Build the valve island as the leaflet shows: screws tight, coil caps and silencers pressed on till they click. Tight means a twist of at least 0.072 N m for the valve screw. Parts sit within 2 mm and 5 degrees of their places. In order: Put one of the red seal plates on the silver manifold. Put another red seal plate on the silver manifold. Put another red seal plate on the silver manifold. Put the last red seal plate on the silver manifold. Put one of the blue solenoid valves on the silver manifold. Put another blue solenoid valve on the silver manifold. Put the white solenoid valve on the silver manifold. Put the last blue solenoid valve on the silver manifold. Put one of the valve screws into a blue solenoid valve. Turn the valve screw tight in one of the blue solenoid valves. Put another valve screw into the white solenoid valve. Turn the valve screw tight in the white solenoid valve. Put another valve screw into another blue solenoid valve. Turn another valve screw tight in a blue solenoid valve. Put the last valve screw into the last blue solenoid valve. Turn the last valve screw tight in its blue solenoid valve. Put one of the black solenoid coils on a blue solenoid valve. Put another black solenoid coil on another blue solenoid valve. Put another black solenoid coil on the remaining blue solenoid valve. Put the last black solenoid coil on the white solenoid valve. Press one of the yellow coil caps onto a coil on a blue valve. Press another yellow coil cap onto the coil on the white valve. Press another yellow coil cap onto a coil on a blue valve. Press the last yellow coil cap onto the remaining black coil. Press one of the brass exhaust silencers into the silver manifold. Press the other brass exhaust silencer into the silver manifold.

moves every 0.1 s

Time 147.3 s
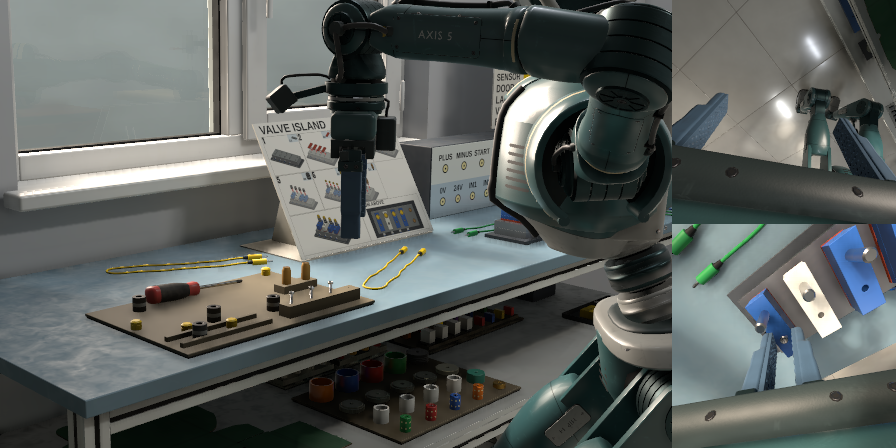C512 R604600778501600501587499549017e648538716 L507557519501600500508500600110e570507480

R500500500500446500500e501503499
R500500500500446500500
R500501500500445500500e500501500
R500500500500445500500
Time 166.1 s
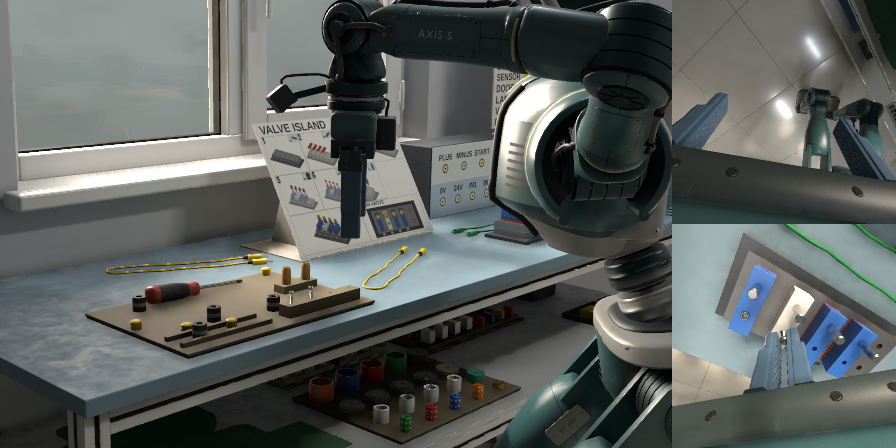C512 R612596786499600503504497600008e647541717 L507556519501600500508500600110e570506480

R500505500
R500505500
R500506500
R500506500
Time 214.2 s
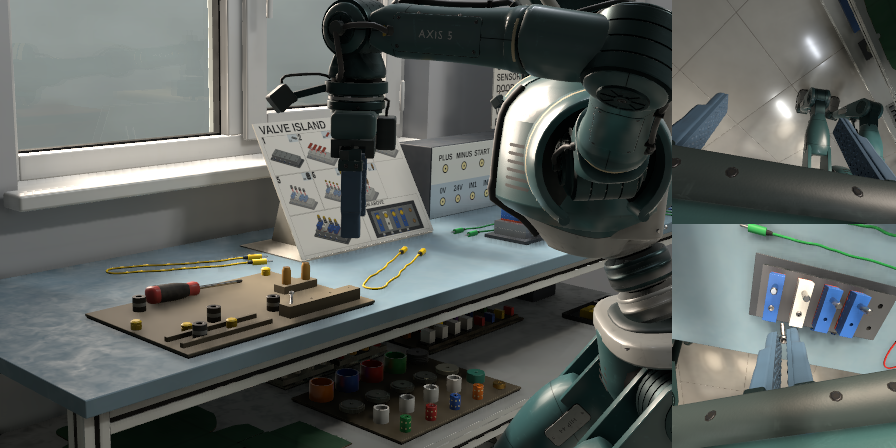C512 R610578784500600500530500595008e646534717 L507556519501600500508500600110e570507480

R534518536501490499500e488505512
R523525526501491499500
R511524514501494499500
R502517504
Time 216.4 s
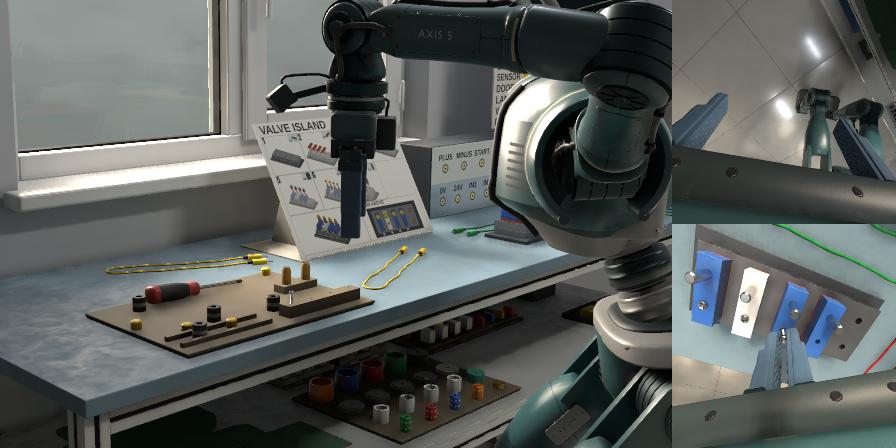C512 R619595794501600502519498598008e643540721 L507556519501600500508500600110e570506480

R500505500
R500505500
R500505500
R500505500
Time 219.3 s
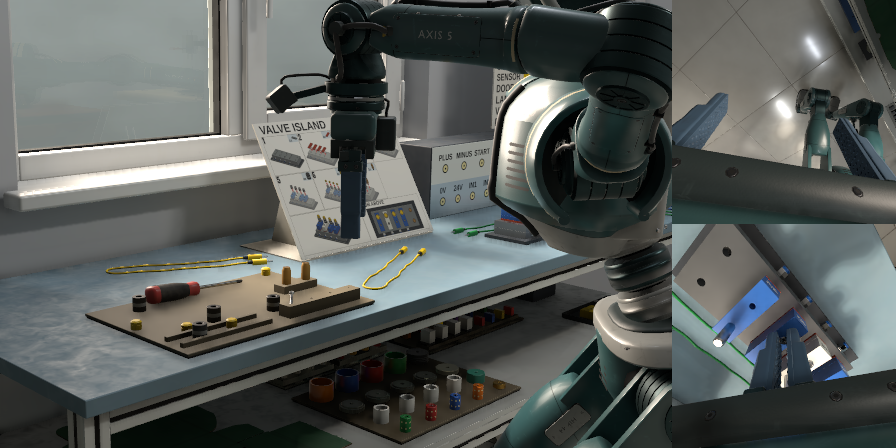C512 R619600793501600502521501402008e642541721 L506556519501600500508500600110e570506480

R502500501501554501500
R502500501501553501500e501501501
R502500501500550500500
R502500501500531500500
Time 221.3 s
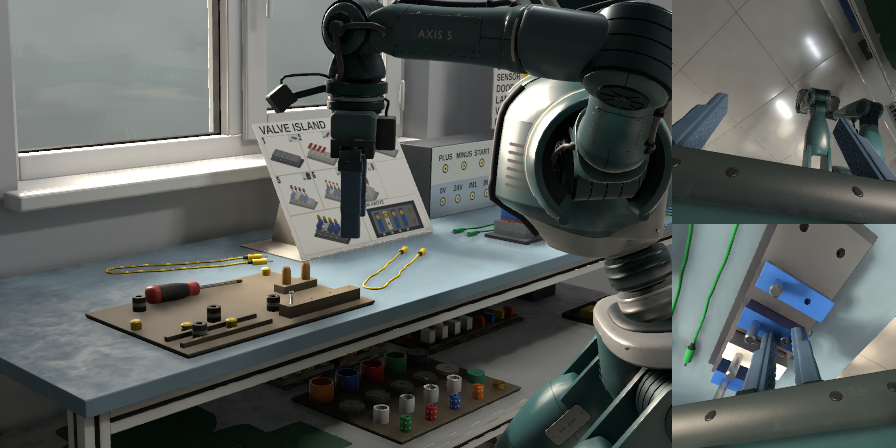C512 R619599793501600501600499509017e642540721 L507556519501600500508500600110e570506480

R499500500500443500500
R499500500500444500500e501501500
R500500500499443500500
R500500500499443500500e500501500
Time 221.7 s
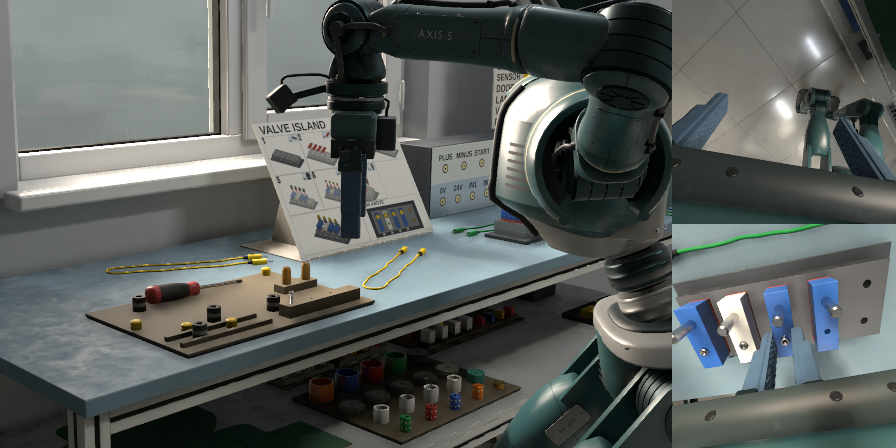C512 R619599793501600501557499582017e642541722 L507556519501600500508500600110e570506480

R500500500500443500500
R500500500500443500500e501501500
R500500500500443500500
R500500500500443500500e501501500
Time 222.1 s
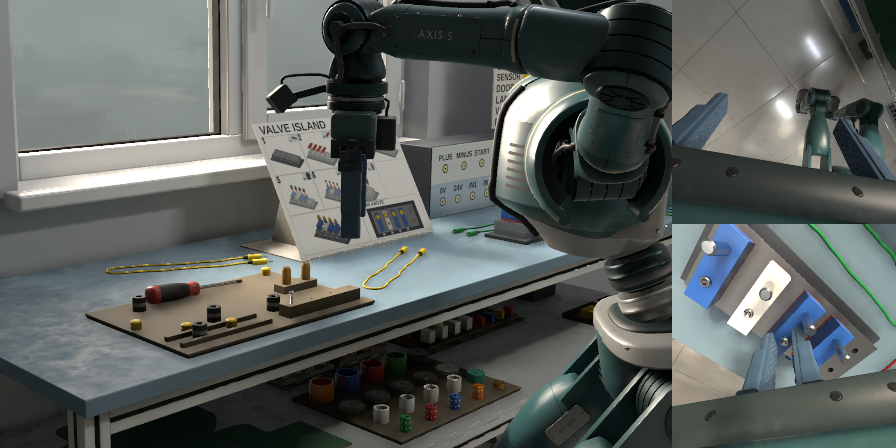C512 R619599793501600501473499596017e642541722 L507556519501600500508500600110e570507480

R500500500500444500500
R500500500499444500500e500500500
R500500500499444499500
R500500500500451500483e501501500
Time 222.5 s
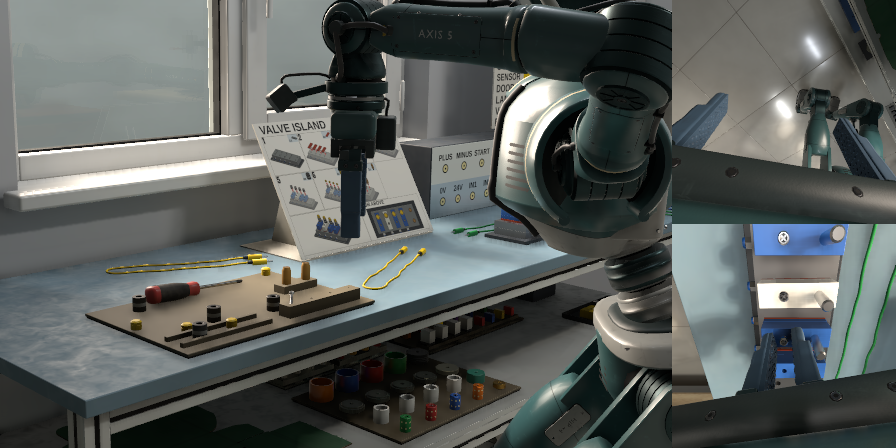C512 R619599793501600501414501552017e642541722 L506556519501600500508500600110e570506480

R500500500500491500500
R500500500500535500500e501501500
R499500500500553500500
R499500500501557500500e501500500
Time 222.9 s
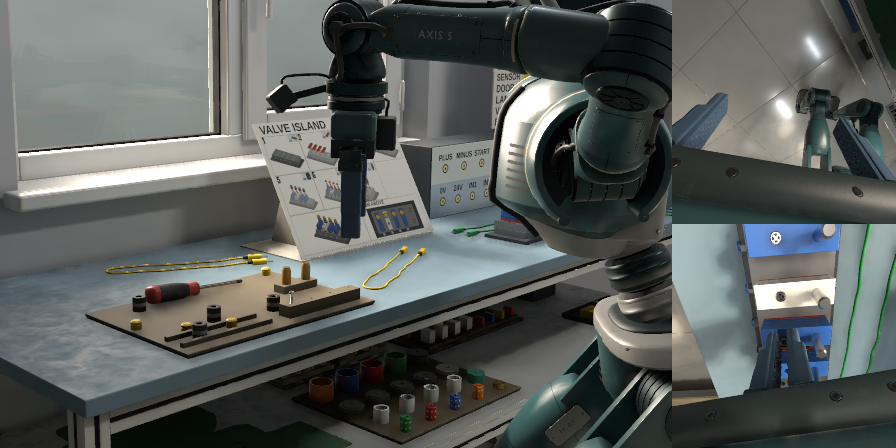C512 R619599793501600501418501557008e642541722 L507556519501600500508500600110e570507480

R500500500501557500500
R500500500500556500500e500500501
R500500500500557500500
R500500500501557500500e502501499
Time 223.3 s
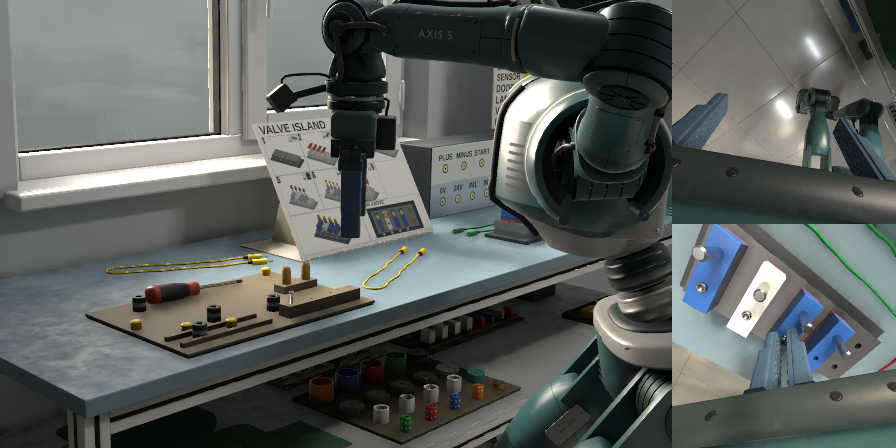C512 R619600793502600501502499600008e642541722 L507556519501600500508500600110e570506480

R500500500501557500500
R500500500501556501500e502500499
R500500500500556500500
R500500499500557500500e500500501
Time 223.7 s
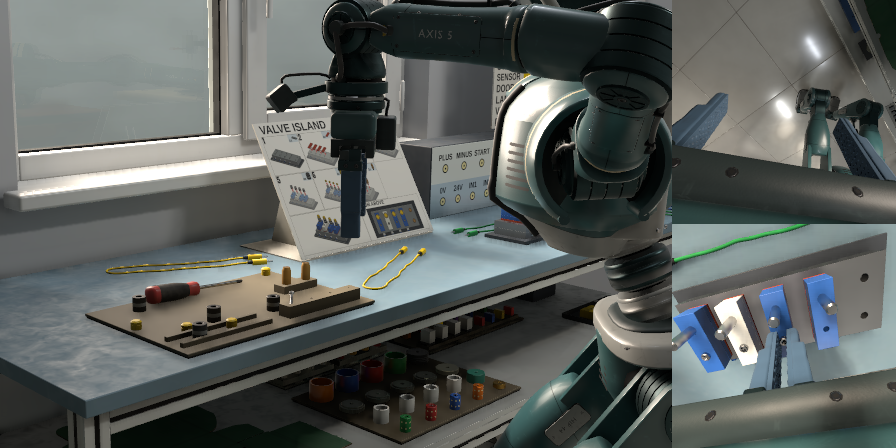C512 R619600793501600501578498562008e642540722 L507556519501600500508500600110e570506480

R499500499500557500500
R499500499500557500500e501502500
R499500499500557500500
R499500499500556500500e501501499
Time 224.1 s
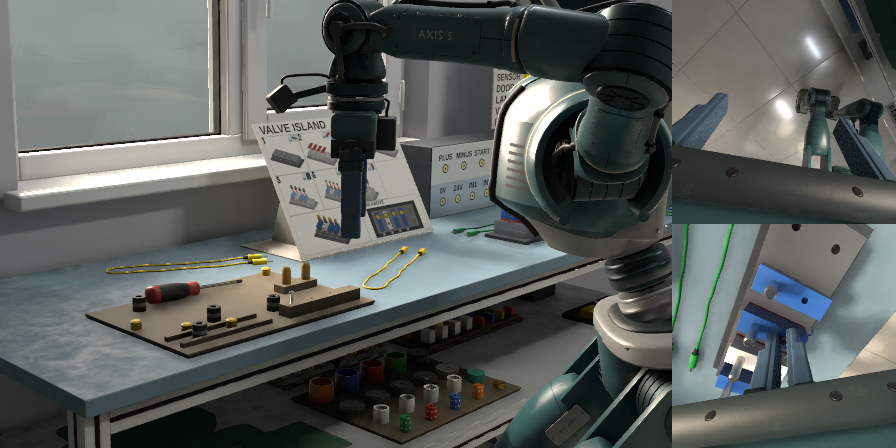C512 R619600793501600501598499480008e642541722 L507556519501600500508500600110e570507480

R499500499500557500500
R499499499500557500500
R499499499500557500500e501501500
R499499499501557500500
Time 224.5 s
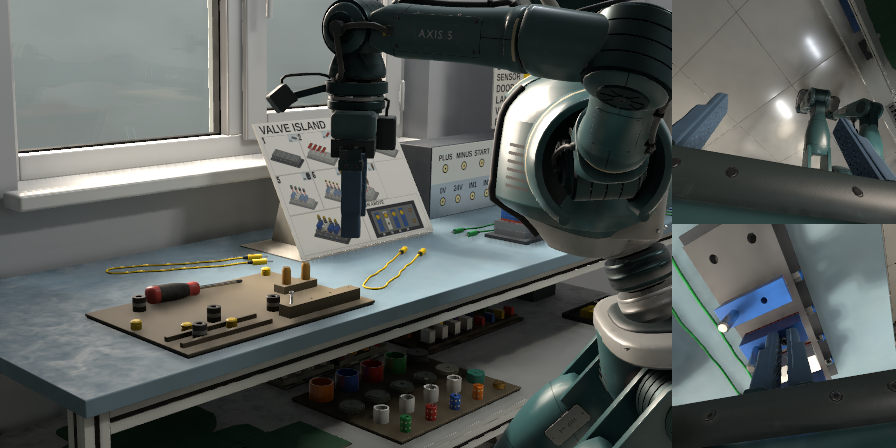C512 R619600793502600501548500412008e642541722 L507556519501600500508500600110e570506480

R499499500501557500500
R499499500500556501500e500500500
R499499500500556501500
R499499500501553500500e501502500
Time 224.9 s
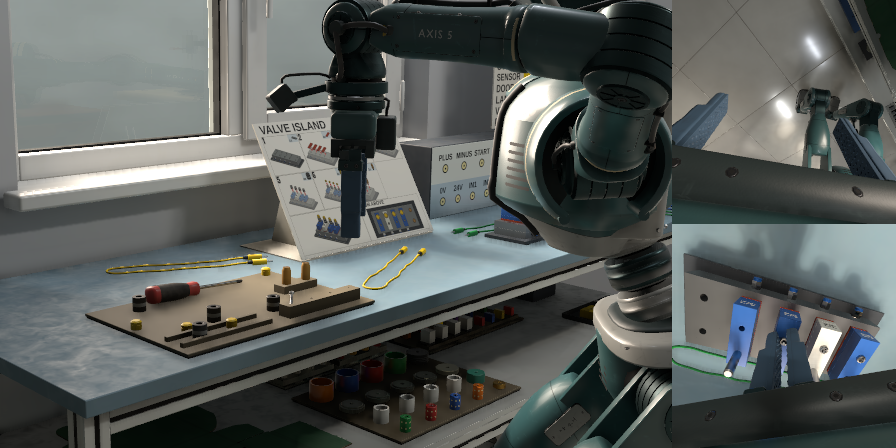C512 R619600793501600500464501407008e642540722 L507556519501600500508500600110e570506480

R499499500501533500500
R499499500500511501500
hold
hold
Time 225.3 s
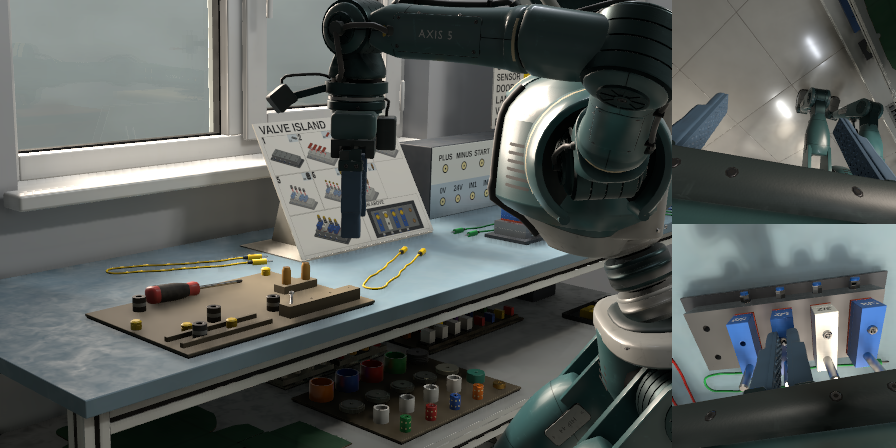C512 R619600793502600501438501422008e642541722 L507556519501600500508500600110e570506480

R499499500500475500510
R499499500500451500509
R500500500500444500500e501501500
R501501500499443500500
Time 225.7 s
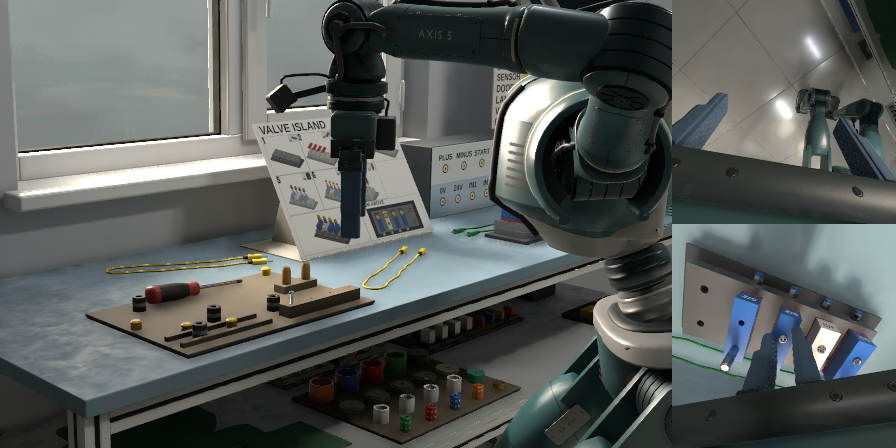C512 R619599793501600501492501400017e642540722 L506556519501600500508500600110e570506480

R501500500499444500500
R500500500500443500500e502502499
R500500500500442500500
R500500500500443500500
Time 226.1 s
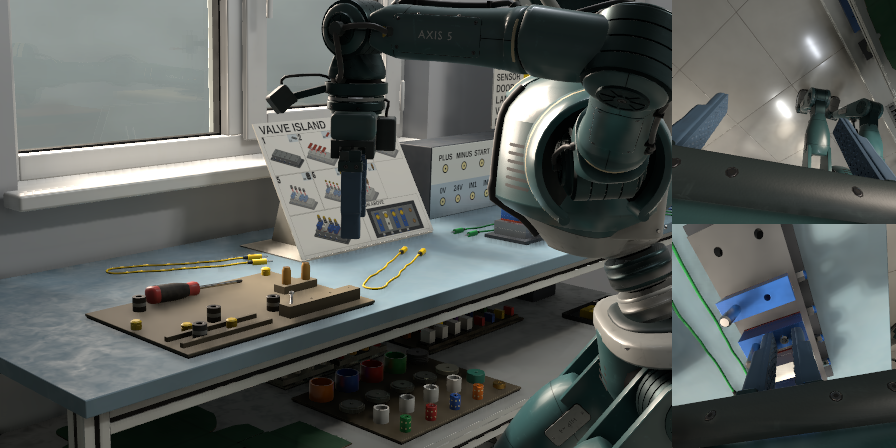C512 R619599793501600501571500430017e642541722 L507556519501600500508500600110e570507480

R500500500500444500500e501501500
R501500499500443500500
R500500500500443500500
R500500500500443500500e501501500
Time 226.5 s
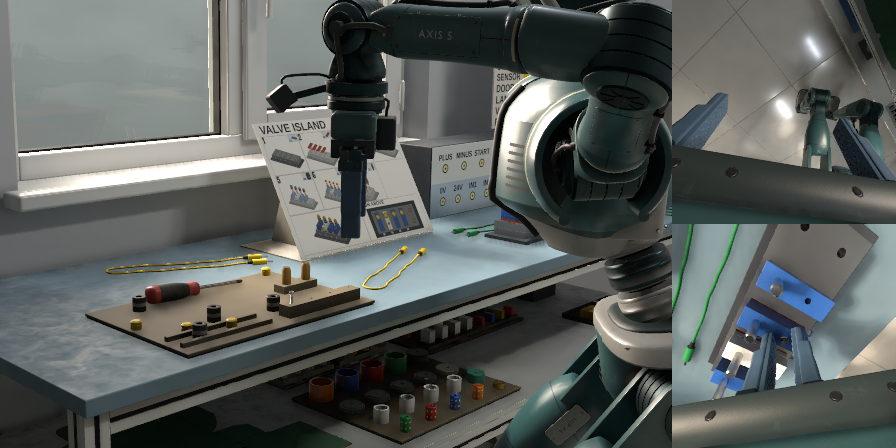C512 R619599793501600501600499510017e642540721 L507556519501600500508500600110e570507480

R500500500500444500500
R500500500500444500500e501501500
R500500500500443499500
R500500500499443499500e499501502
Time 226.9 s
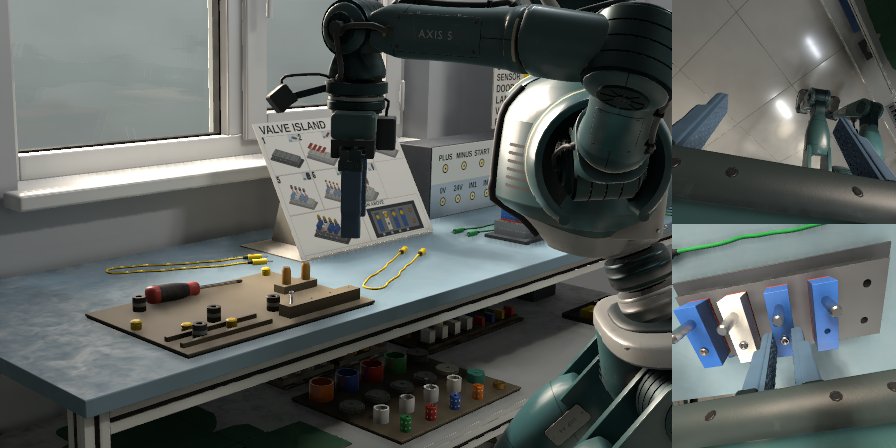C512 R619599793501600501557498582017e642541721 L507556519501600500508500600110e570506480

R500500500499443500500
R500500500500443501500
R500500500500443500500e501501500
R500500500500443499500
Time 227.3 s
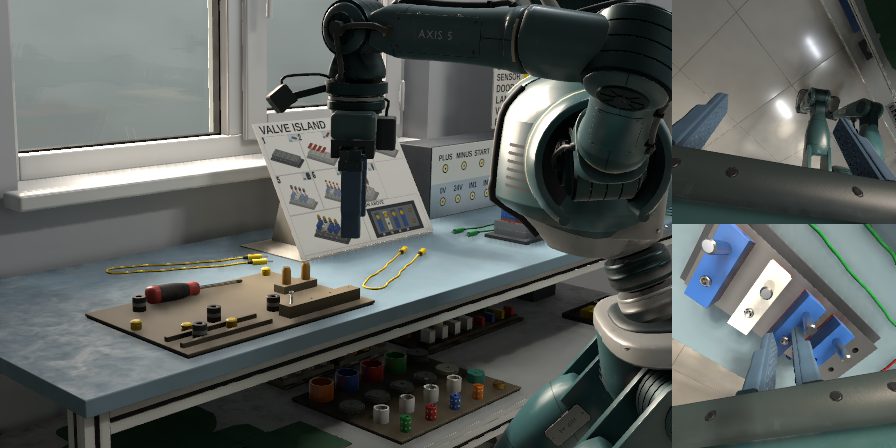C512 R619599793501600501473499596017e642541721 L507556519501600500508500600110e570507480

R499500500499444500500
R500500500499443500500e500501501
R500500500500443500500
R500500500500451500483
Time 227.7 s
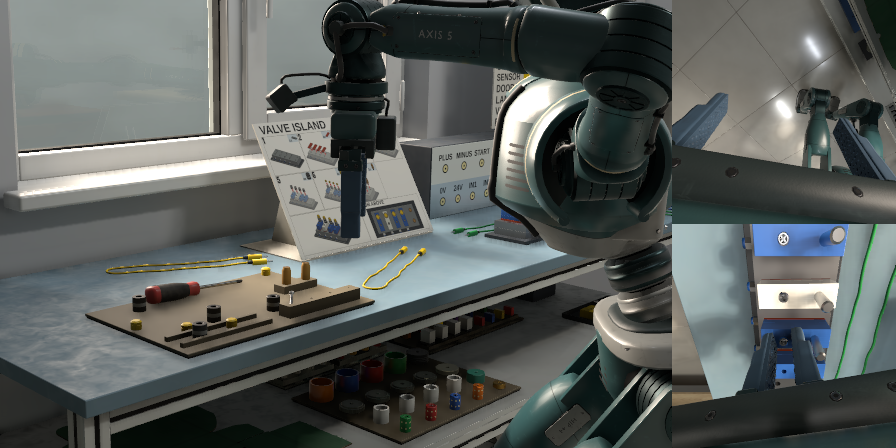C512 R619599793501600501409501542017e642541721 L507556519501600500508500600110e570507480

R500500500500491500500e501501500
R500500500500535500500
R500500501500554500500e500501501
R500500500500556500500
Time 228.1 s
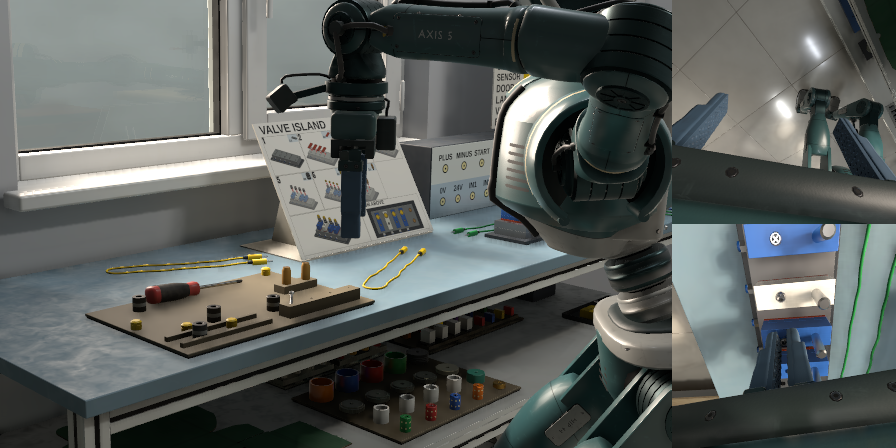C512 R619599793502600501425501566008e642541722 L507556519501600500508500600110e570507480

R500500500501556500500e501500500
R500500500501557500500
R500500500500557500500e500501501
R500500500500557500500
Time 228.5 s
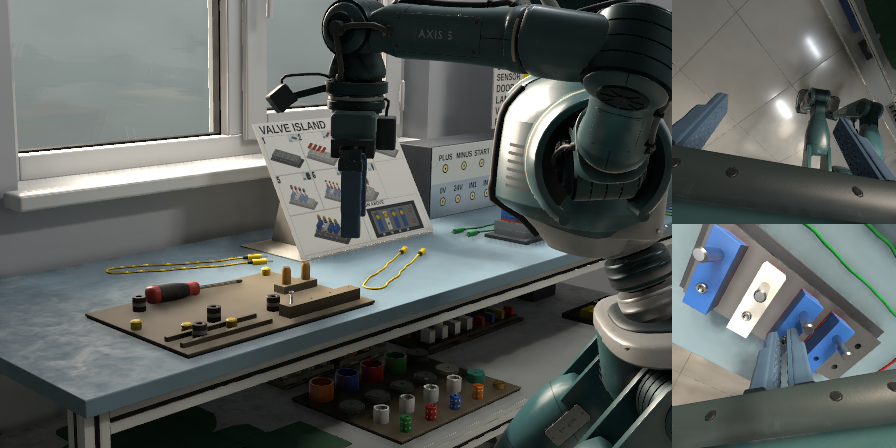C512 R619599793502600501502499600008e642541722 L507556519501600500508500600110e570507480

R500500500501557500500e502500499
R500500500501557500500
R500500499500556500500e501501500
R500500499500557500500
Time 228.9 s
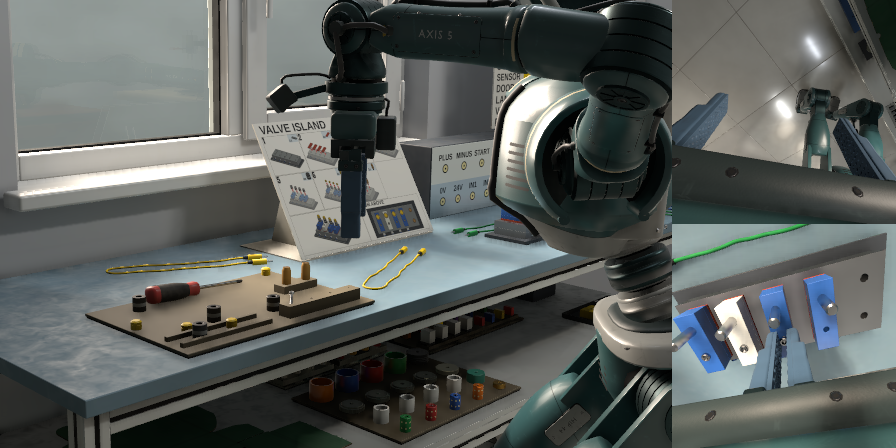C512 R619600794502600501578498563008e642541722 L507556519501600500508500600110e570507480

R500500499500557500500e501500500
R500500499500556500500
R499500499500556500500e501501499
R499500499500557500500
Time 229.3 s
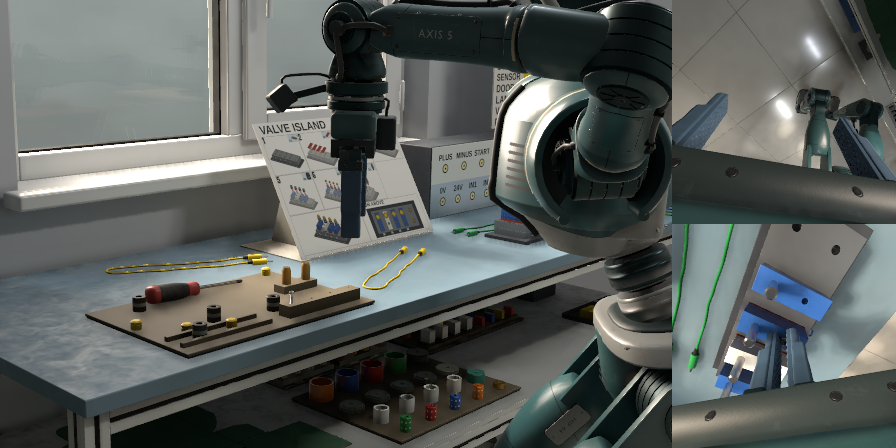C512 R619600794502600501598499481008e642541722 L507556519501600500508500600110e570507480

R499500499500557500500
R499499499500556500500e501501499
R499499499501556500500
R499499499501558501500
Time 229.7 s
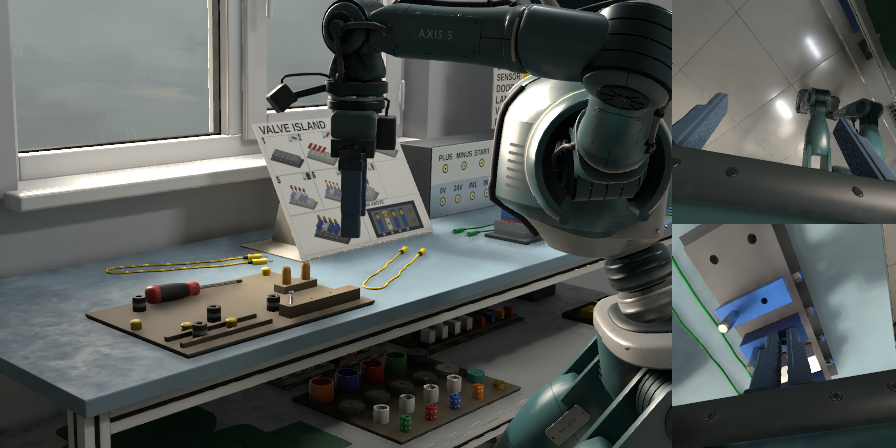C512 R619600793502600501548500412008e642540722 L507556519501600500508500600110e570507480

R498499499500557501500e500501501
R498499499500557501500
R498499500500556500500
R498499500500553500500e499501501
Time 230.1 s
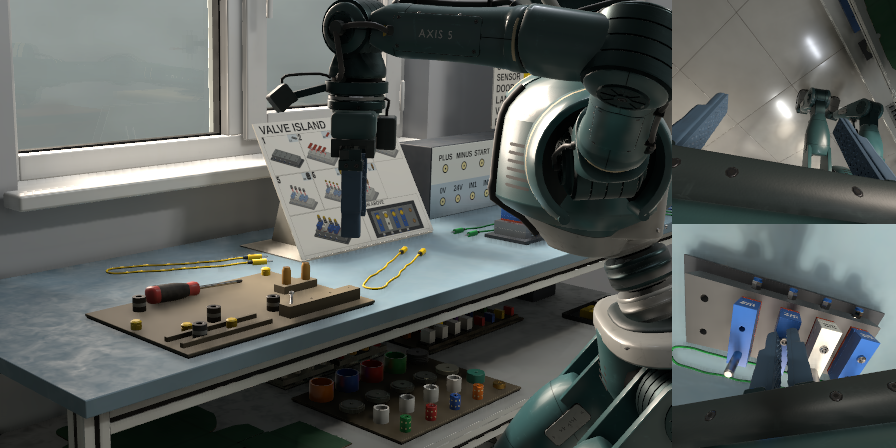C512 R619600793502600501474501403008e642540722 L507556519501600500508500600110e570506480

R498499500501533501500
hold
R499499500500501500500
hold
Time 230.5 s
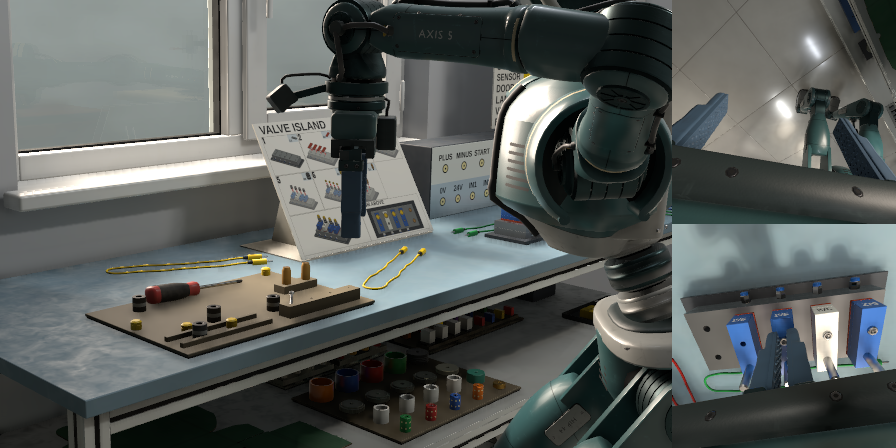C512 R619600793502600501438502422008e642540721 L507556519501600500508500600110e570506480

R498499500500495500510
R498499500500475501509
R500500500500454500500
R501500500500445500500e501502500
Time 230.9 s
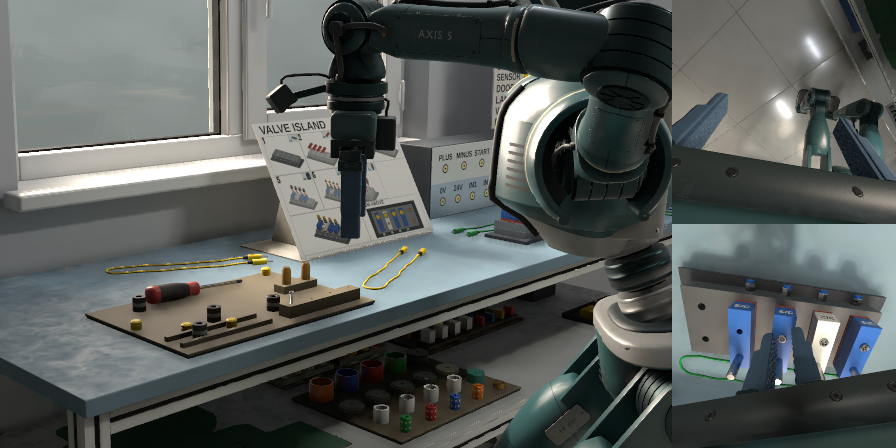C512 R619599793501600501471501404017e642540721 L506556519501600500508500600110e570506480

R501500500499444500500
R501500500499443500500
R500500500500443500500e501501500
R500500500500443500500
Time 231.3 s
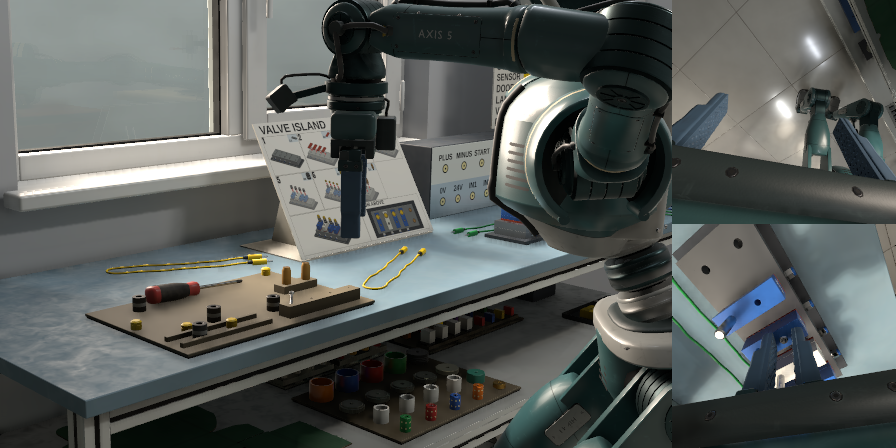C512 R619599793501600501554500416017e642540722 L506556519501600500508500600110e570506480

R500500500500444500500e500501501
R500500500500444500500
R500500500500443500500e501501500
R500500500500442500500
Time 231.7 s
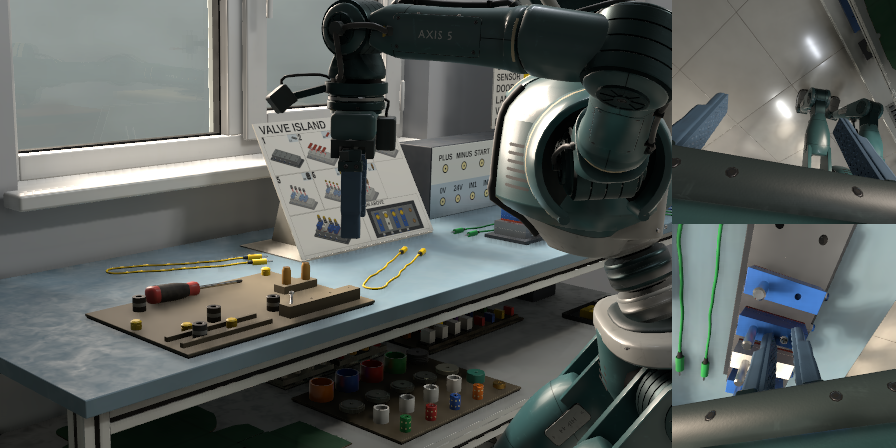C512 R619599793501600501599499488017e642541722 L507556519501600500508500600110e570506480

R499500500500443500500e501501500
R500500500500443500500
R500500500500444500500e501501500
R501500500500444500500
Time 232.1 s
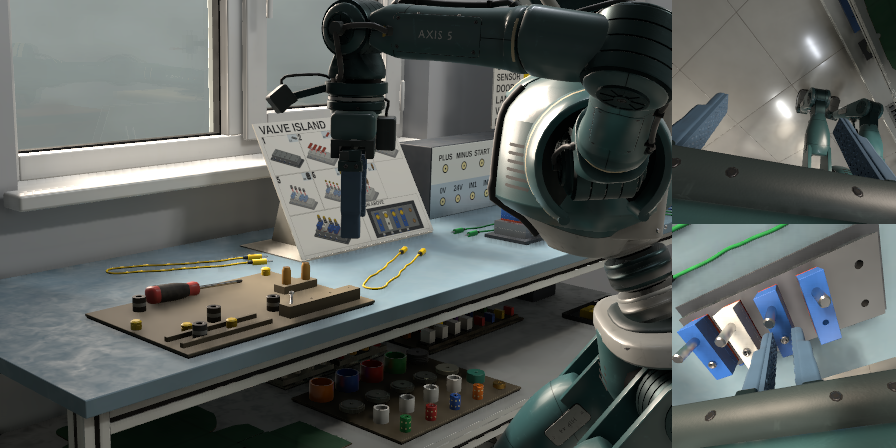C512 R619599793501600501573498568017e642541721 L507556519501600500508500600110e570507480

R500500500499443500500e500501501
R500500500499443500500
R499500501500443500500
R500500500500443500500e501501500
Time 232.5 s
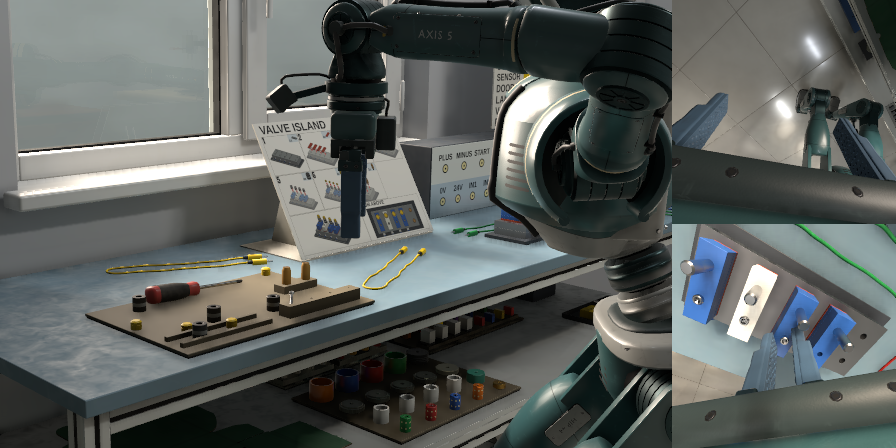C512 R619599793501600501495499600017e642540722 L507556519501600500508500600110e570507480

R500500500500443500500
R500500500500443500500e501501500
R500500500500444500500
R500500500499444500500e500501500
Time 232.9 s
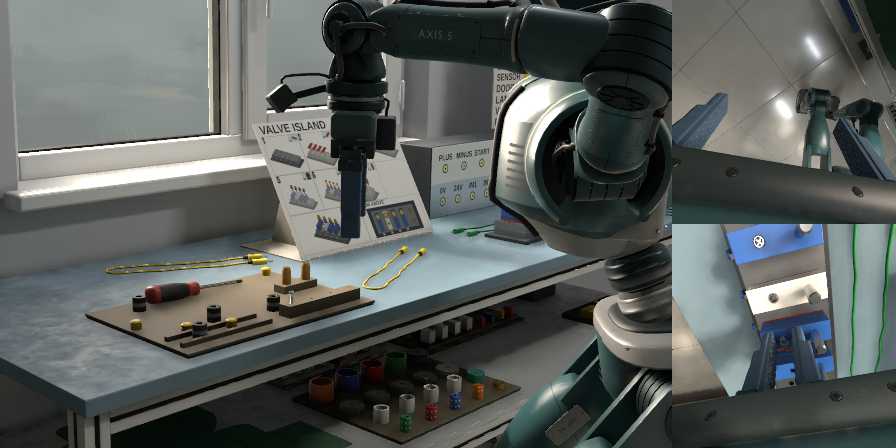C512 R619599793501600501420500560017e642541721 L507556519501600500508500600110e570507480

R500500500499451499483
R500500500500491500500
R500500500501535500500e501501500
R500500500500554500500
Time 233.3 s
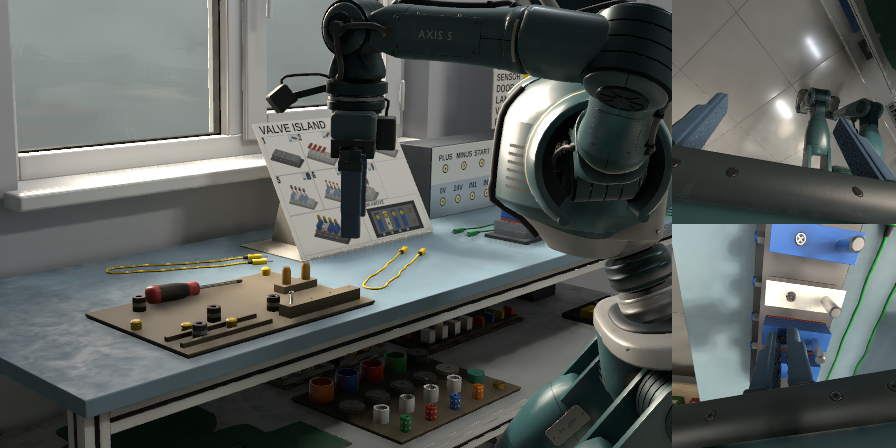C512 R619599793501600501412501548008e642541721 L507556519501600500508500600110e570507480

R500500500500556500500e500500501
R500500500500556500500
R500500500501558500500e501500500
R500500500501558500500
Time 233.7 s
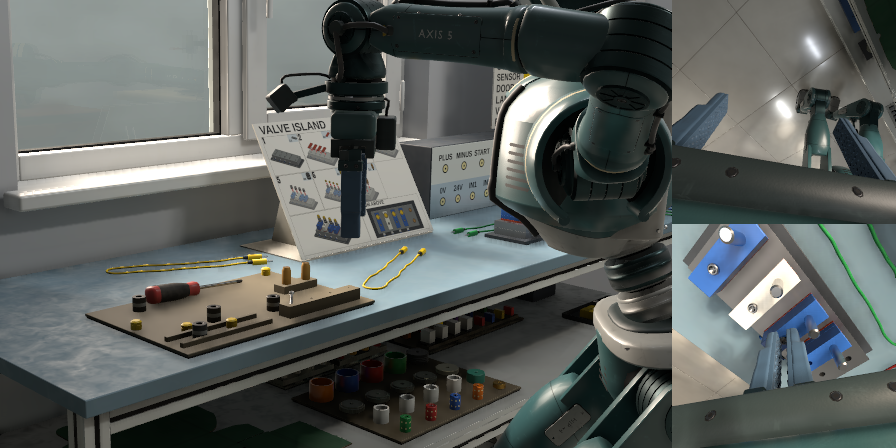C512 R619599793502600501481500598008e642541722 L507556519501600500508500600110e570507480

R500500500500557500500e501501500
R500500500500557500500
R500500500501556500500e502500499
R500500500501557500500
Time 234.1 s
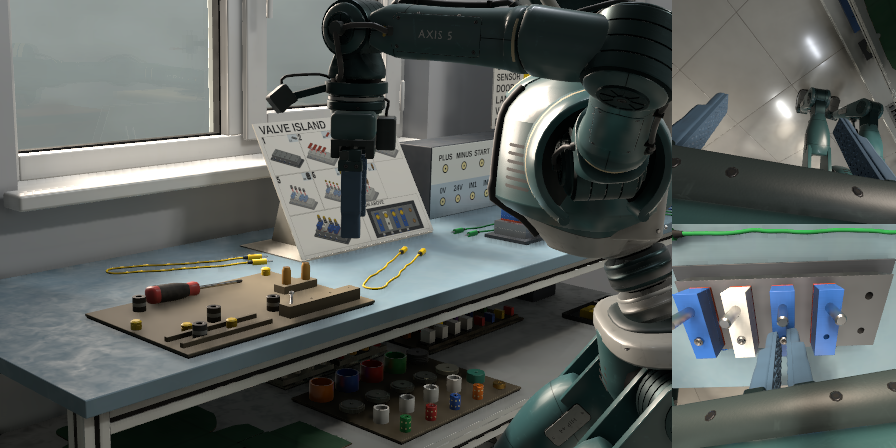C512 R619599793502600501563498578008e642541722 L506556519501600500508500600110e570506480

R500500500500556500500e501500500
R500500499500556500500
R500500499500557500500e501501499
R500500499500557500500
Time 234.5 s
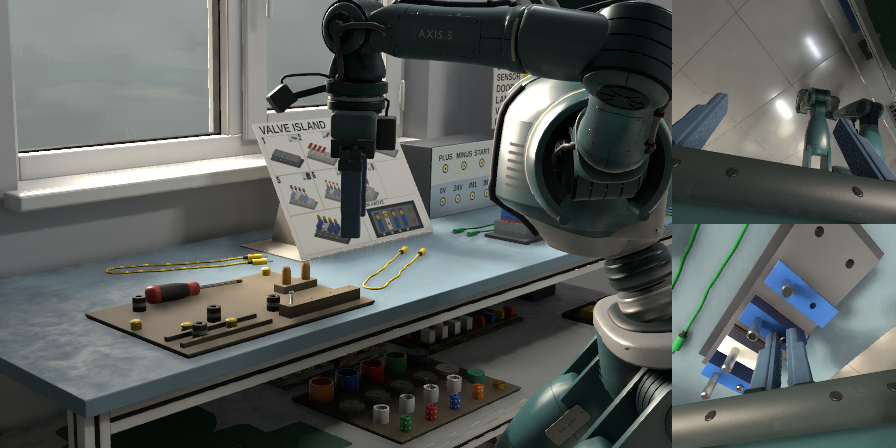C512 R619600793501600501599498513008e642541722 L507556519501600500508500600110e570507480

R499500499500557500500e500500501
R499500499500556500500
R499500499500557500500e501501500
R499500499500556500500
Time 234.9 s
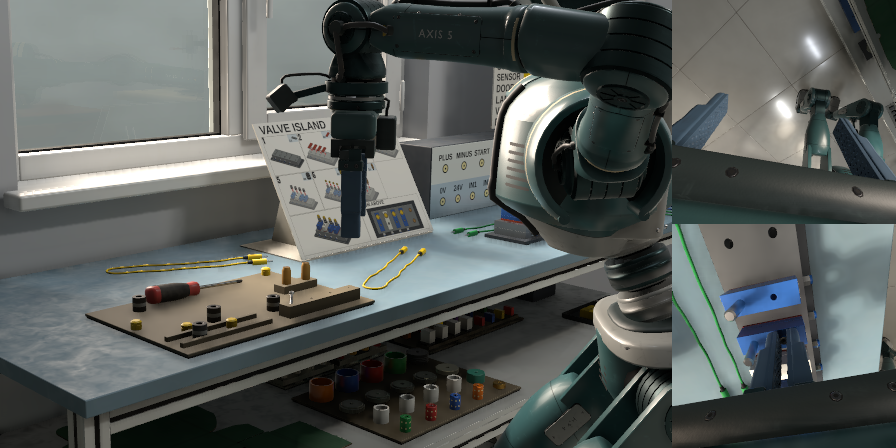C512 R619600793502600501565500424008e642541722 L507556519501600500508500600110e570506480

R499500500500556500500
R499500500501556500500e501501500
R499500500501557500500
R499499500501558501500
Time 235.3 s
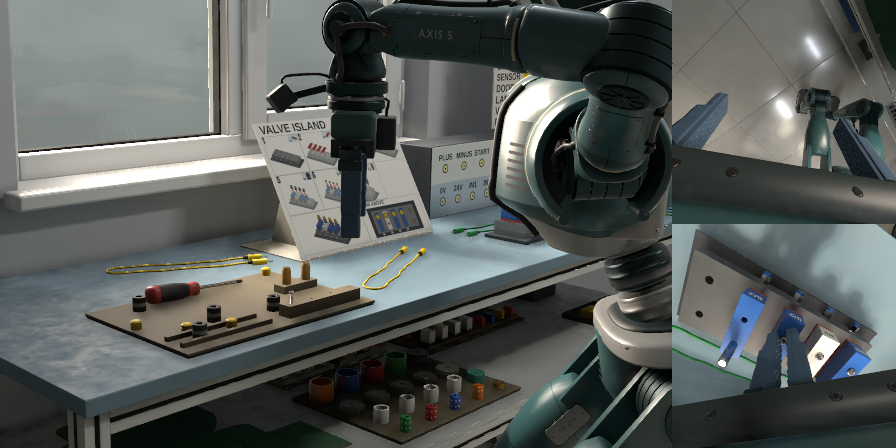C512 R619600793502600501484501401008e642540722 L507556519501600500508500600110e570506480

R499499500500553501500e500501500
R499499500500532501500
R499499500500511500500
hold
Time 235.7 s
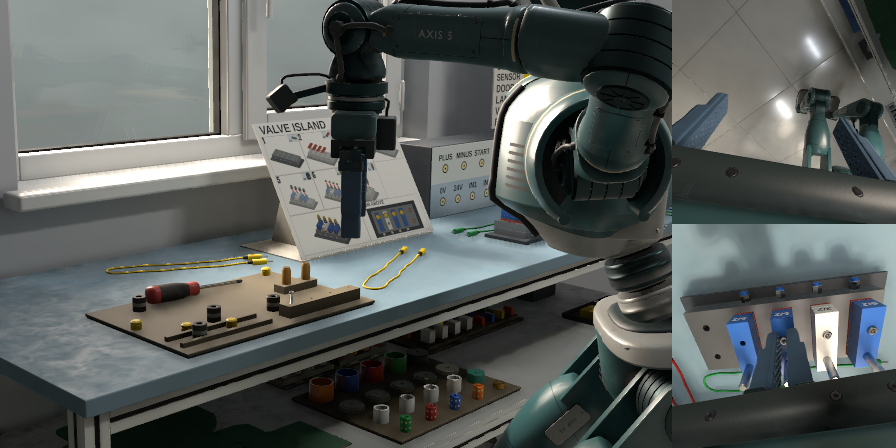C512 R619600793502600501438502421008e642540722 L507556519501600500508500600110e570506480

hold
R499499500500475500510
R499499500500451500500
R500500500500444500500e501502500
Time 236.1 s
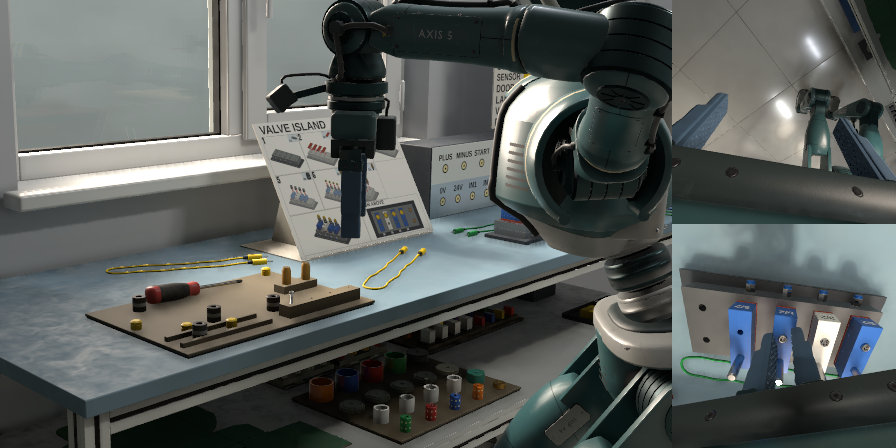C512 R619599793502600501470501405018e642540722 L506556519501600500508500600110e570506480

R501501500500443500500
R501500500499444500500
R501500500499443500500e500502500
R500500500500443500500
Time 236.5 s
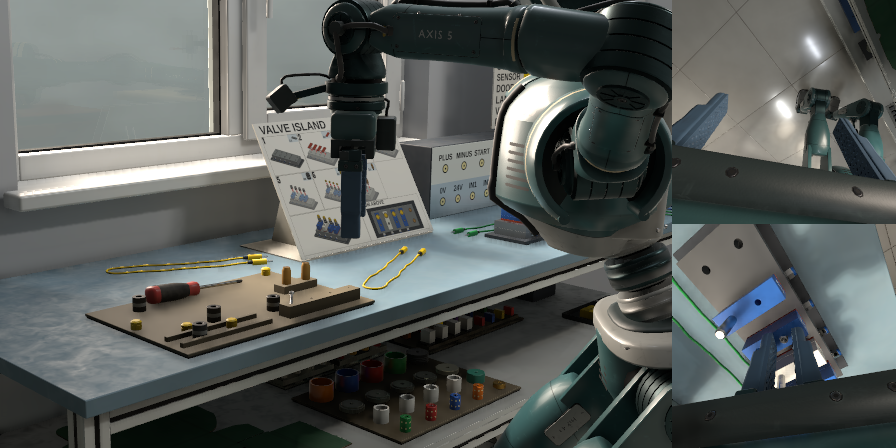C512 R619599793501600501554500416018e642540722 L507557519501600500508500600110e570506480

R500500500500443500500
R500500500500444500500e501501500
R500500500500444500500
R500500500500443500500e501501500
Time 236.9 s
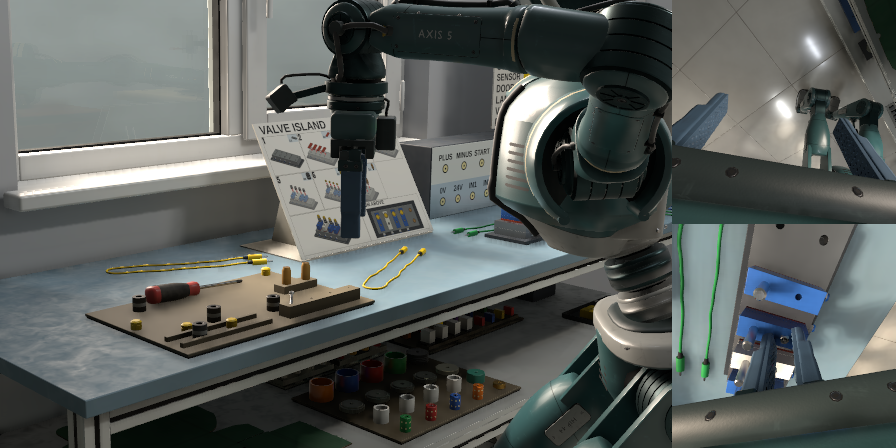C512 R619599793501600501599499487018e642541721 L507556519501600500508500600110e570506480

R500500500500443500500
R500500500500444500500e501501500
R500500500500443500500
R500500500499443500500e500501500
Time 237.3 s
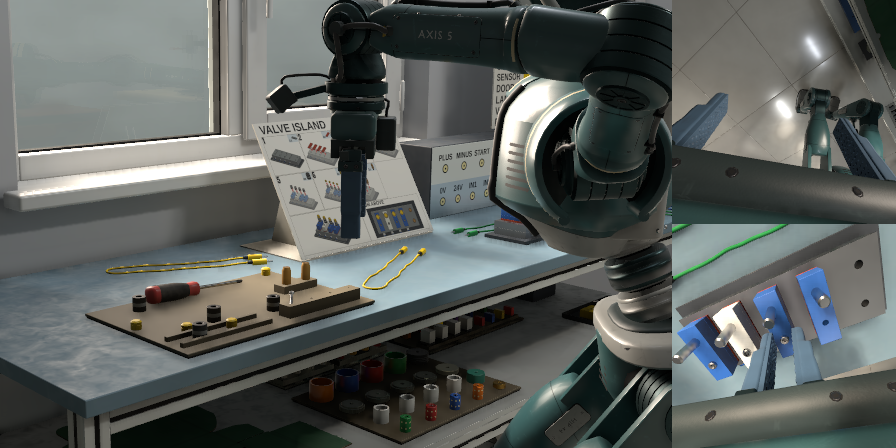C512 R619599793501600501581498559018e642541721 L507556519501600500508500600110e570507480

R500500500499443499500
R500500500500443500500e501501500
R500500500500443500500
R500500500500444500500
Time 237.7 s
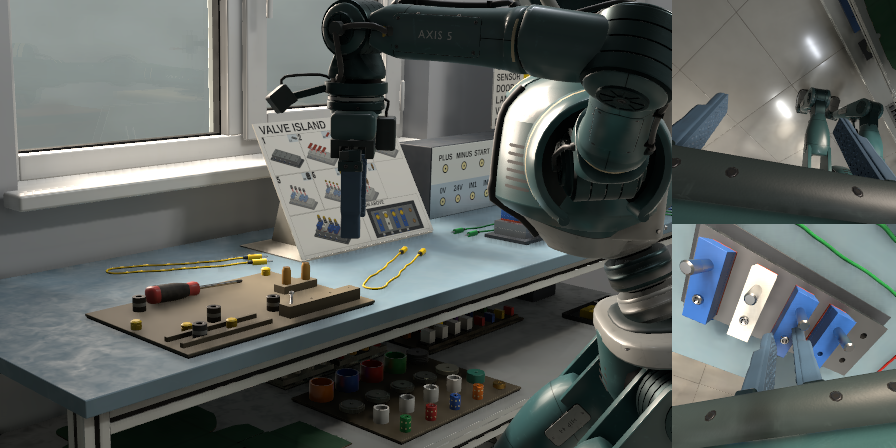C512 R619599793501600501506499600018e642541721 L506556519501600500508500600110e570507480

R499500500499443500500e500501501
R500500500499443500500
R500500500500443500500e501501500
R500500500500444500500
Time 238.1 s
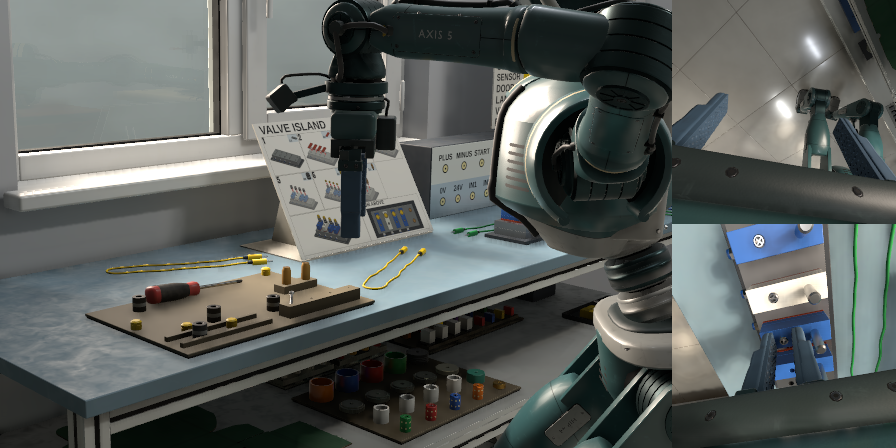C512 R619599793501600501420501560018e642541721 L506556519501600500508500600110e570507480

R500500500500451500482
R500500500500491500500e500502501
R500500500500535500500
R500500500500554500500e500501501
